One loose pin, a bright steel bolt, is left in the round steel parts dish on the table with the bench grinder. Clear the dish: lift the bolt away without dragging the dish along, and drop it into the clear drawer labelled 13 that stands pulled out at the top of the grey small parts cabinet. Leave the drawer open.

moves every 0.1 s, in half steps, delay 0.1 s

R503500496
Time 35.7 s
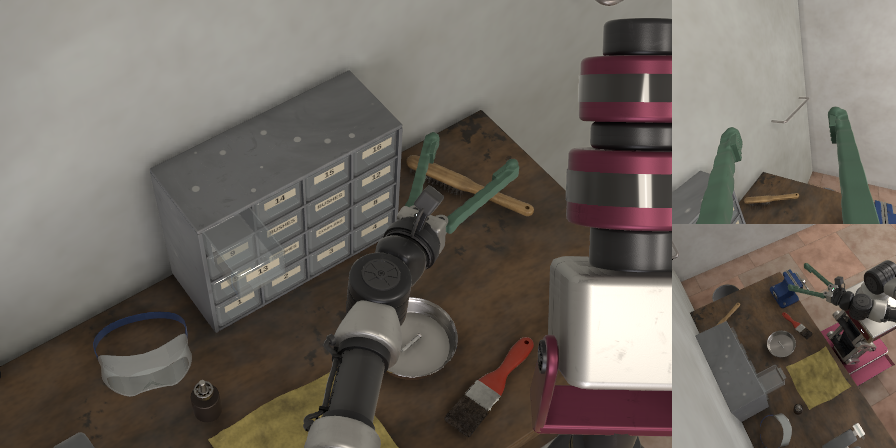C553 R542779490547508588588493453096e504773341

R503498496
R505500497
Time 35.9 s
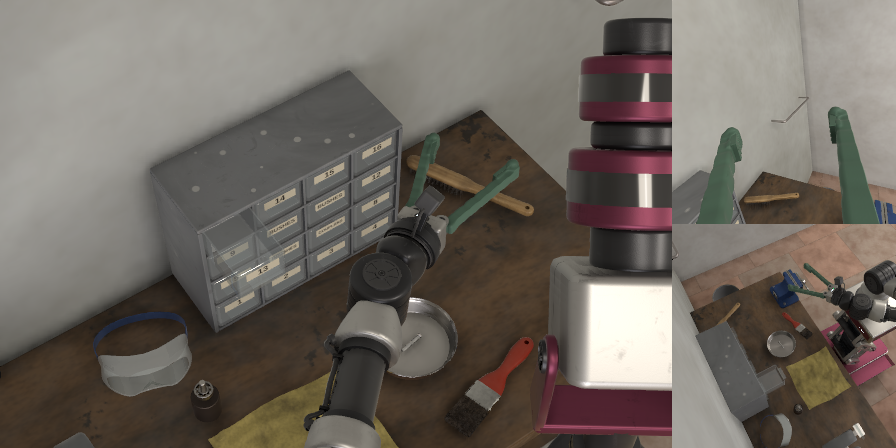C553 R542779490547507588588493453096e504773341

R506502499498502500500
R510506500496502497500e484488542
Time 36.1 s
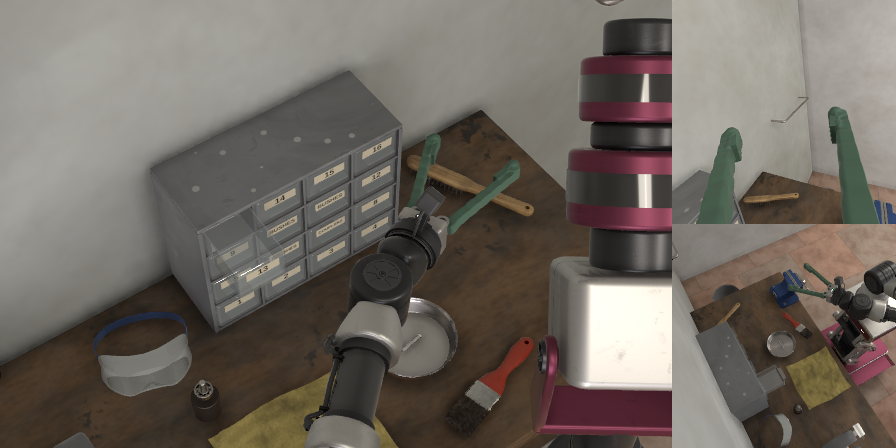C553 R543779490548508588588493453096e504773342

R514512501494502497500e484486542
R518516500495504495500e483486546
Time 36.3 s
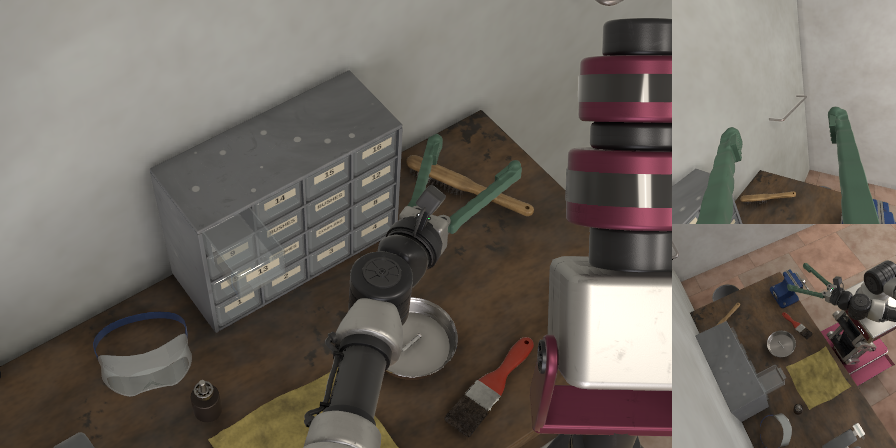C553 R544781491548509587587491452096e504772342

R520518502495504495500e482482550
R522522504493504493500e484478552
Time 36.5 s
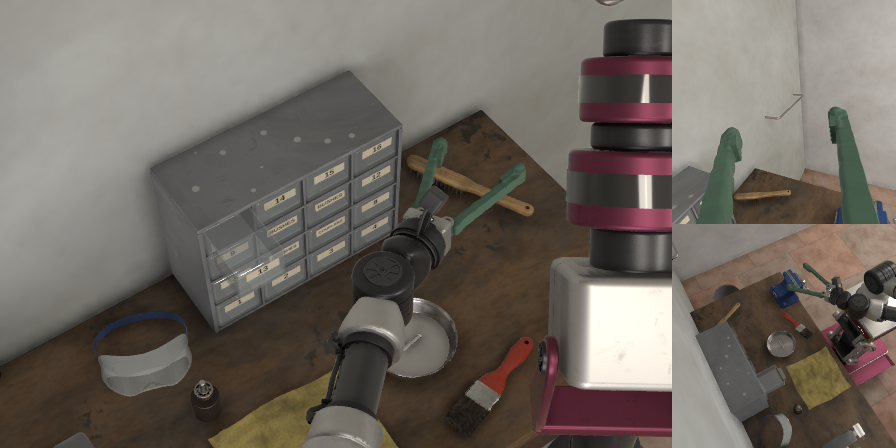C553 R545783491550510586586488451096e505771344

R524524505491504492500e485476554
R524528503489504492500e487474557
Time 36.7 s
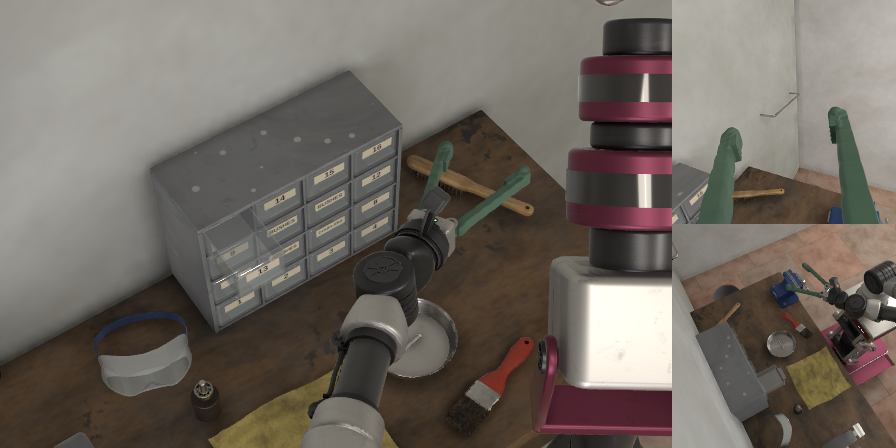C553 R547785492551511585585484450096e505769345

R524528505489502492500e489470559
R524530505490502490500e492468562
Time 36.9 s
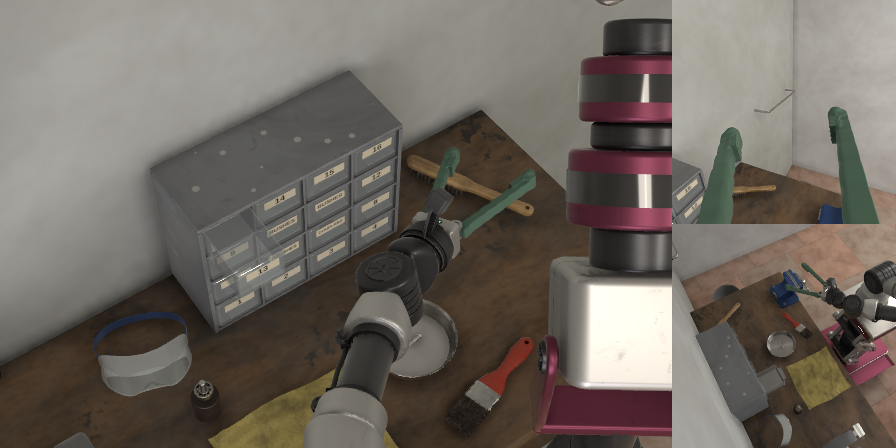C553 R550789493553512584584480450096e505766348

R523534507488502489500e494466564
R519534506488498489500e498464565
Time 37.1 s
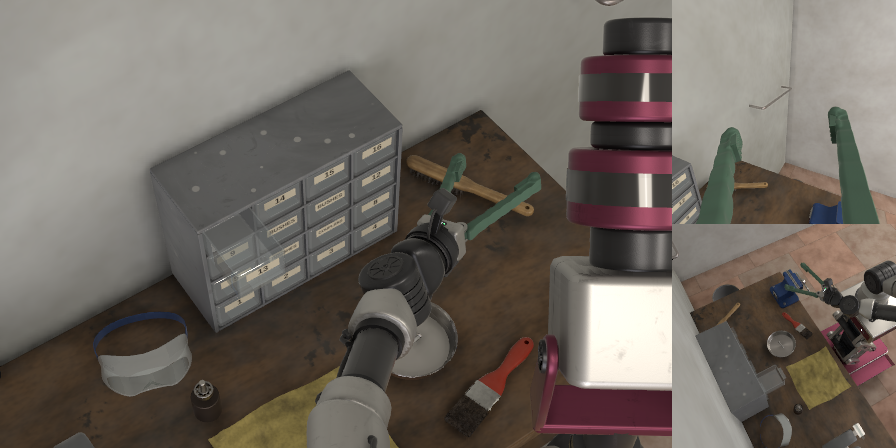C553 R552793494554514583583474450096e506763351

R517534507488496489500e499462567
R513536509488494489500e501462569
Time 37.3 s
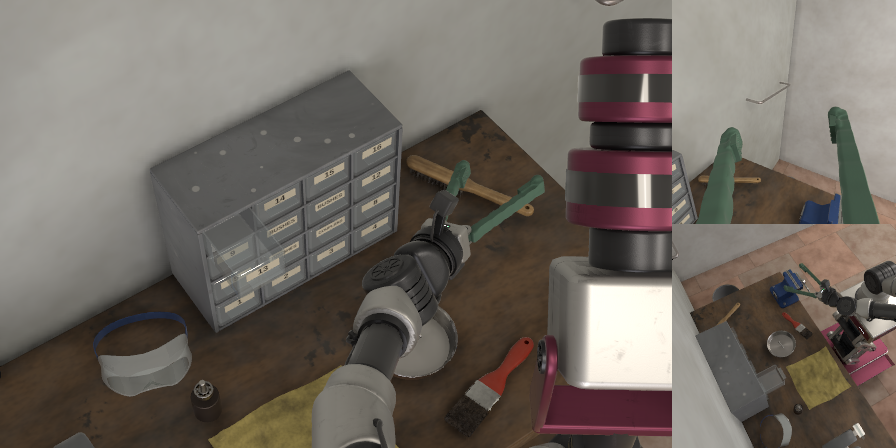C553 R554797495554515583582469452096e507759354

R506538509487490491500e505462570
R502538513485488495500e514452574
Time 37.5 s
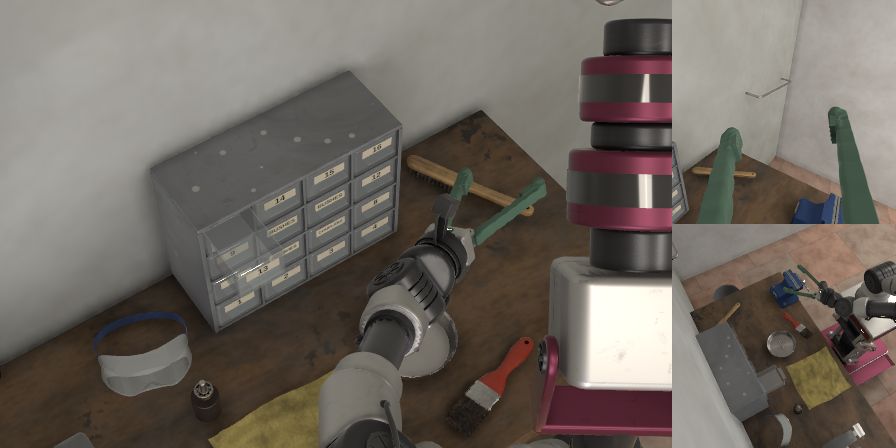C553 R555801496552517584582464456096e508755358

R504530513485490503500e528442577
R509516514488492512500e543436574
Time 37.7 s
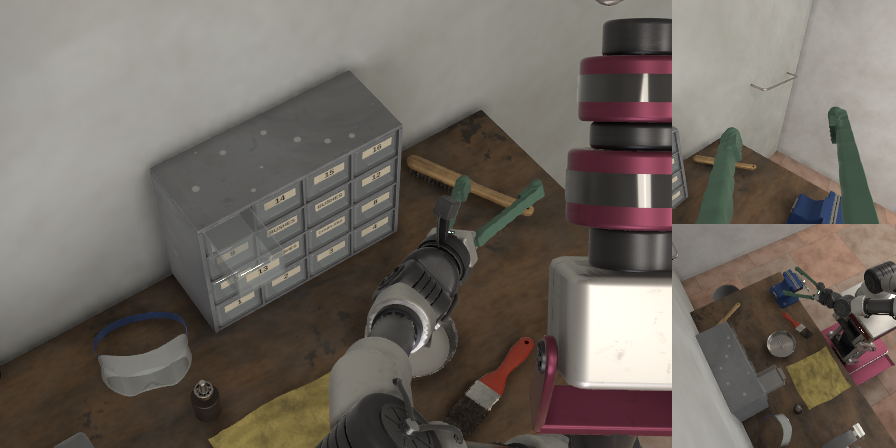C553 R554805498549521585583460462096e511750362

R516506513488494518500e552438569
R516504513490494520500e554444568
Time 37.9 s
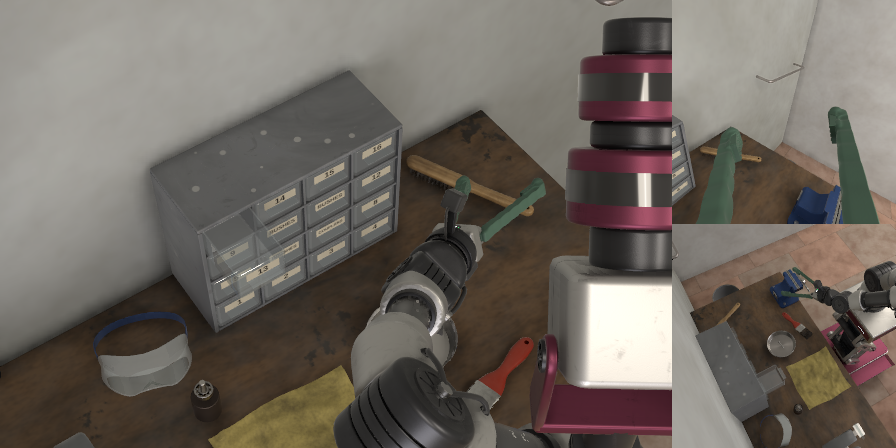C553 R555807500546528585586463465096e518742367

R516502513490496518500e554450568
R518502512490496518500e554456566
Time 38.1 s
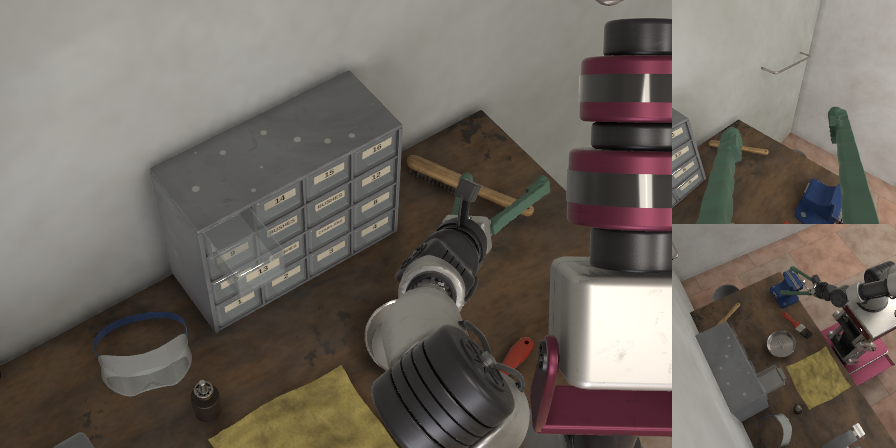C553 R557808502542535584590469469096e527734371

R520500510492496521500e550464559
R521500508492496521500e544474555
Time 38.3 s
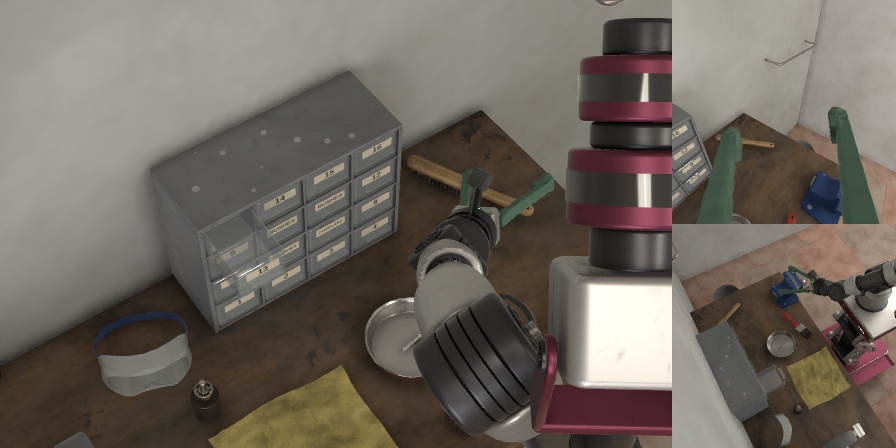C553 R559809504538541583592474471096e537728376

R515500509492492519500
R507502507491488517500
